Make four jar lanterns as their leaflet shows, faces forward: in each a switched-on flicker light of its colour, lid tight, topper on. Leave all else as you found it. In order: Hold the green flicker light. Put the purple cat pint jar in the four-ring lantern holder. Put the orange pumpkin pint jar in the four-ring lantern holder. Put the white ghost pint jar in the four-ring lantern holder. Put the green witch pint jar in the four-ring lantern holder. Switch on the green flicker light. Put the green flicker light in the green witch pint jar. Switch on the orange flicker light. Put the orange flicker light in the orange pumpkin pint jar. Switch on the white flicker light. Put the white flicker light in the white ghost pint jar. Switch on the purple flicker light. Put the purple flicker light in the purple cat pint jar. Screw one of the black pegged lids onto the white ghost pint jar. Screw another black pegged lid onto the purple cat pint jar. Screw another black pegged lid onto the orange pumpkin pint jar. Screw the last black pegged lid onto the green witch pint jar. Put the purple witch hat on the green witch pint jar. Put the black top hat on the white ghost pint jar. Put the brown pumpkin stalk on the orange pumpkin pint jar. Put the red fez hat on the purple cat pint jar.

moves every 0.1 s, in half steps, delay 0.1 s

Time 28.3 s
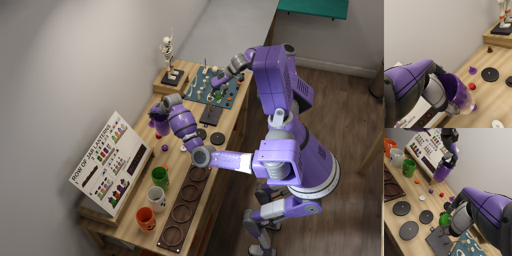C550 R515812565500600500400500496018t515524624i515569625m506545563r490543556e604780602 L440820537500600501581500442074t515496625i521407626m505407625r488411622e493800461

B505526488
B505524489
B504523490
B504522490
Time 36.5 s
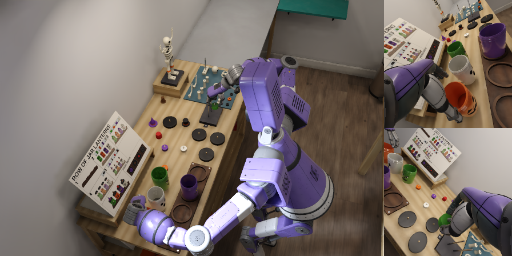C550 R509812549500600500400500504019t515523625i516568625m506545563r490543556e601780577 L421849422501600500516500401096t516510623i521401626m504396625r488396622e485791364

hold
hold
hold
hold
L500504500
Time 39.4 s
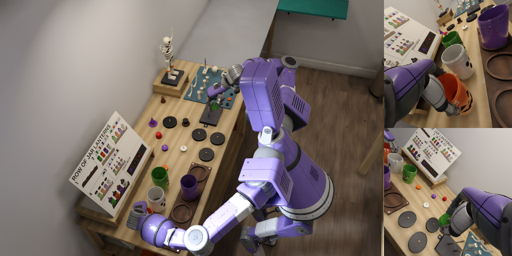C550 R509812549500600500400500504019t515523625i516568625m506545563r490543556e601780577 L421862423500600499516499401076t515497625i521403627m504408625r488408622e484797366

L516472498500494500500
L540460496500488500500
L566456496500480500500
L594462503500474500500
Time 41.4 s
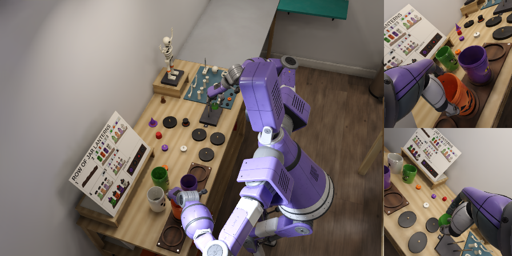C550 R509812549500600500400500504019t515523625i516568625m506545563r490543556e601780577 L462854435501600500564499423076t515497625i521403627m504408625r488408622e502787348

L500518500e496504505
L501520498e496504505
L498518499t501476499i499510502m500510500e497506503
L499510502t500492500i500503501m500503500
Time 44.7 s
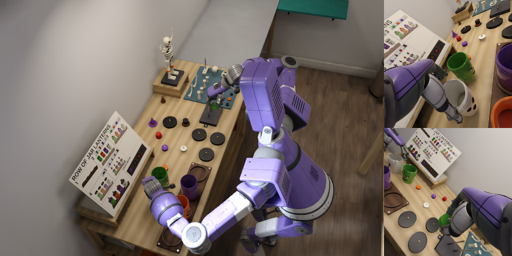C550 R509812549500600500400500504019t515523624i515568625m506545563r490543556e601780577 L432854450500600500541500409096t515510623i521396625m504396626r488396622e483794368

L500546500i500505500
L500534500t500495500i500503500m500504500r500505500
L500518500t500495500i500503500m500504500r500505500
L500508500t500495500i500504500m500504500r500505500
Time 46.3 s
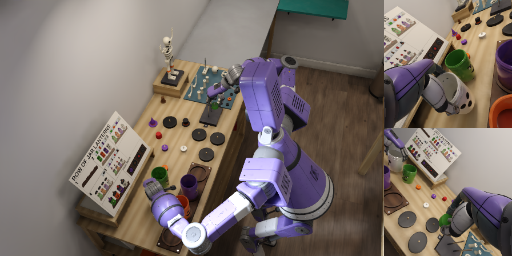C550 R509812549500600500400500504019t514523624i515568625m506545563r490543556e601780577 L432854450500600500543500410073t515495625i521407626m504406625r488411622e483795368

L503380508500490500500
L511386515500488500500
L527406536500488500500
L541438559500488500500
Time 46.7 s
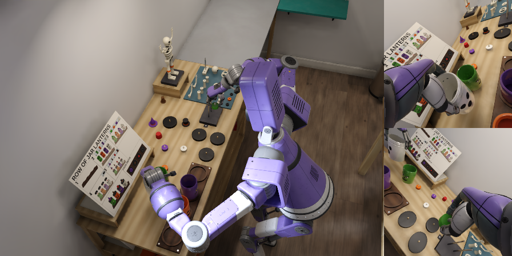C550 R509812549500600500400500504019t514522625i515568625m506545563r490543556e601780577 L433831452499600500550500413073t515495625i521407626m504406625r488411622e482787366

L559464586500488500500
L570486601500488500500e463494561
L579502604501490498500
L580512598501490498500
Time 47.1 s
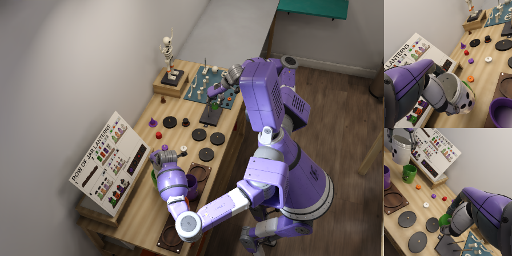C550 R509812549500600500400500504019t514522625i515568625m506545563r490543556e601780577 L445825470499600500557500418073t515495625i521407626m504406625r488411622e477785375

L584530582500490500500
L588552565500488500500
L591570542500488500500
L593584530502488501500
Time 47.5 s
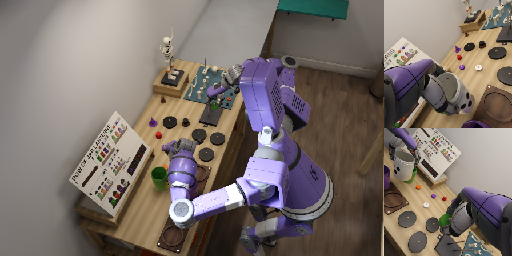C550 R509812549500600500400500504019t514522625i515568625m506545563r490543556e601780577 L460831484500600499562500422073t515495625i521407626m504406625r488411622e471789390

L586582521502490501500e505556541
L581576519501492498500e508554544
L557554514501494498500e509540536
L539540509500496500500
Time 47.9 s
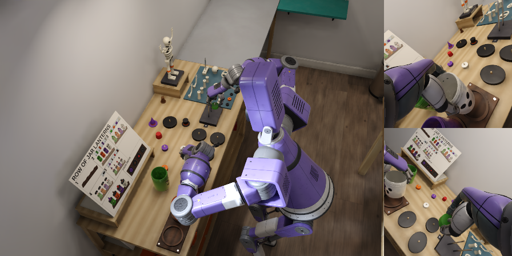C550 R509812549500600500400500504019t514522625i515568625m506545563r490543556e601780577 L480849490500600500568500427073t516495625i521407626m504406625r488411622e471801399

L517516505500498500500
L508506501
hold
hold
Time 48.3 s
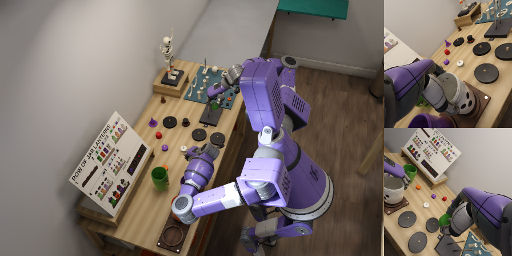C550 R509812549500600500400500504019t514522625i515568625m506545563r490543556e601780577 L483853491500600500570500428073t516495625i521407626m504406625r488411622e473805402

L500502500
L500506500497498501500
L500514500
L500518500497498501500
L500522500
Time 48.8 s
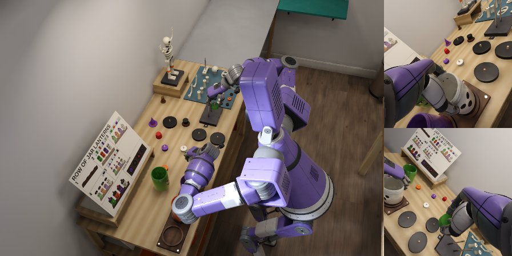C550 R509812549500600500400500504019t514522625i515568625m506545563r490543556e601780577 L483854491500600499570499429073t516495625i521407626m504406625r488411622e473806403

L500522500t501475498i499515501m500509500
L501516498t500492500i500505500m500503500
L501508498t500501500i500499500m500499500r500499500
L500504500t500501500i500499500m500499500r500498500
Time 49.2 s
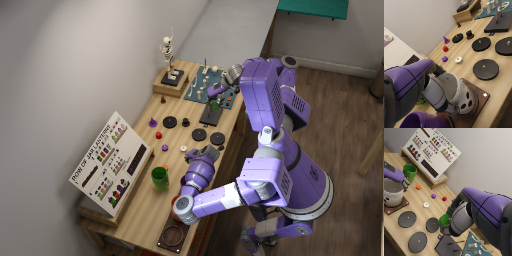C550 R509812549500600500400500504019t514522625i515568625m506545563r490543556e601780577 L483859491500600498570499429074t516495625i522406626m504406625r488411622e474809403

Lt500501500i500498500m500498500r500497500
Rt502514497i502488497 Lt500502500i500498500m500498500r500497500
Lt500506500i500495500m500495500r500493500
Lt500512499i499494500m500490500r500490500
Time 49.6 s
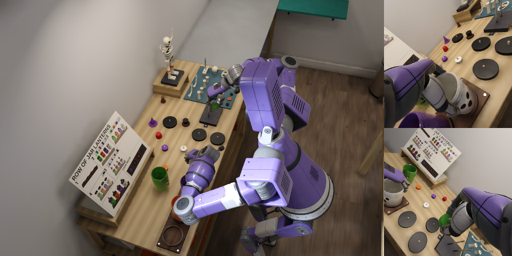C550 R509812549500600500400500504019t515522625i515568625m506545563r490543556e601780577 L483859491500600498570499429080t516498624i522404625m504404625r488408622e474809403

Lm500493500r500491500
Li500497499m500498499r500493500
Lm500501500
L501494498
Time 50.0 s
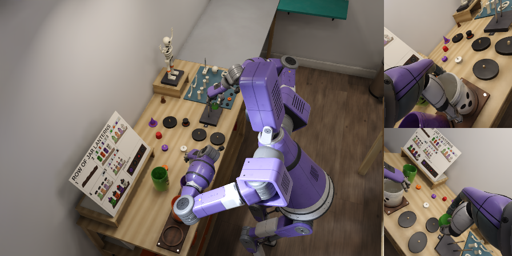C550 R509812549500600500400500504019t515523625i515568625m506545563r490543556e601780577 L483859491499600498570499429096t516510624i521396625m504396625r488397622e474809403

L501484498i500497499
L498464499
L494446500i500495498e486466503
L476442495i500498499
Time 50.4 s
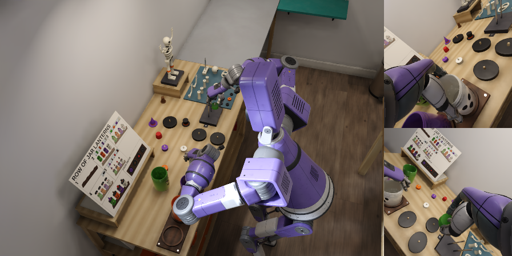C550 R509812549500600500400500504019t515523625i515568625m506545563r490543556e601780577 L483856491500600498570499429096t516510623i521397625m504396625r488395622e473807403

L455450489500502500500i500499500
L426470481501504498500
L398490475501506498500
L379506469501508498500
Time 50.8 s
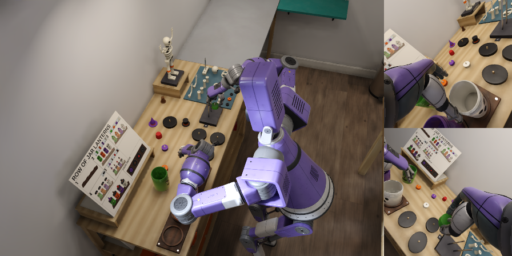C550 R509812549500600500400500504019t515523625i515568625m506545563r490543556e601780577 L477846489499600498570499428096t516510623i521398625m504396625r488395622e471800398

L372514469502508501500e508478454
L373514467502506501500
L387512470502506501500
L413512476
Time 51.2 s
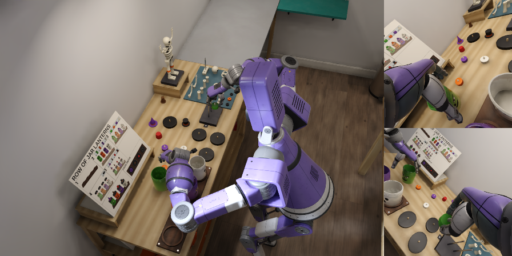C550 R509812549500600500400500504019t515523625i515568625m506545563r490543556e601780577 L449848482500600499565499424096t516510623i521396625m504396625r488395622e473795389

L438508484502502501500
L467504491
L486502497
hold
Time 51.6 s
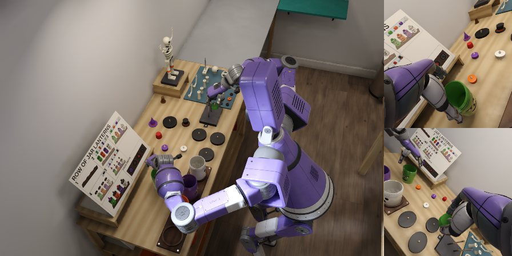C550 R509812549500600500400500504019t515523625i515568625m506545563r490543556e601780577 L435849478501600500564499423096t516510623i521396625m504396625r488395622e473795388

hold
L502506501
L502514501
L501528503
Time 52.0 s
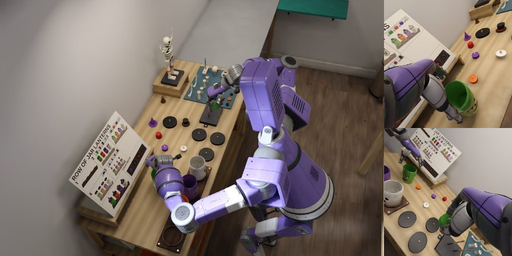C550 R509812549500600500400500504019t515523625i515568625m506545563r490543556e601780577 L435850478500600500564500423096t516510623i521396625m504396625r488395622e473795388

L501540503t499494501i500504501m500502500r500502500
L501548503499502502500t499492501i500506501m500505500r500504500
L500548500t500493501i500505500r500504500
L500536500t500495500i500503500m500505500r500504500
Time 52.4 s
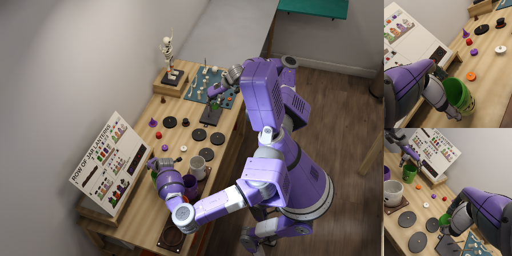C550 R509812549500600500400500504019t515523625i515568625m506545563r490543556e601780577 L435857479500600500563500423090t515505624i521401626m504399625r488397622e473799389

L500522500t500496500i500503500m500505500r500504500e499504502
Lt500497500i500504500m500505500r500504500
L498502499t500496500m500505500r500504500
Lt500501500i500503500m500505500r500504500
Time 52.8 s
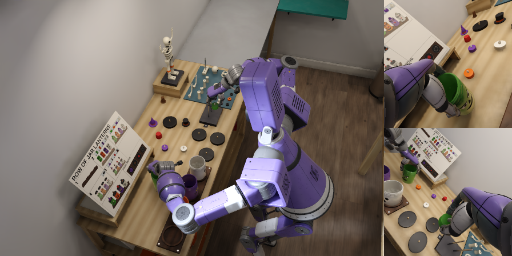C550 R509812549500600500400500504019t515523625i515568625m506545563r490543556e601780577 L435863479500600499563500422079t515499625i521406626m504405625r488403622e474801390

Li500504500m500505500r500504500
L500500500m500499500r500504500
Lt500487501i500503501m500502500r500505500
Lt501474500i499509501m500505500
Lt501465497i499517500m500510499
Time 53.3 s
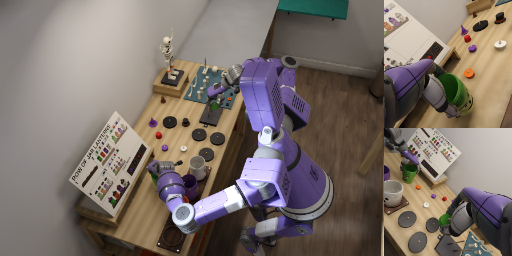C550 R509812549500600500400500504019t515523625i515568625m506545563r490543556e601780577 L435862479500600500563500422077t515500625i521408626m504408625r488409622e474801390

L500498500i499518500m501511499
L501490496500498500500t501469497
L502480490501498503500i499519500m501512499
L505466470501496509500
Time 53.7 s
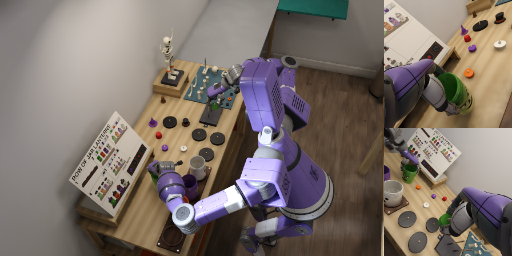C550 R509812549500600500400500504019t515523625i515568625m506545563r490543556e601780577 L435862478500600499564500423073t515496625i521408626m504407625r488411622e474800389

L511456444499492513500
L509454413499490514500
L505458390499490514500
L498468379502492512500
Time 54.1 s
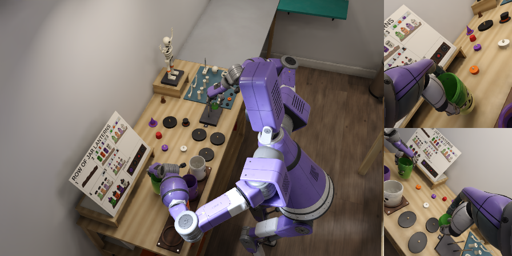C550 R509812549500600500400500504019t515523625i515568625m506545563r490543556e601780577 L436854468492600499567505426073t516496625i521408626m504407625r488411622e477797378

L495476371501496509500e565456396
L496482367500506504500
L505486369498514499500
L521490377496522494500
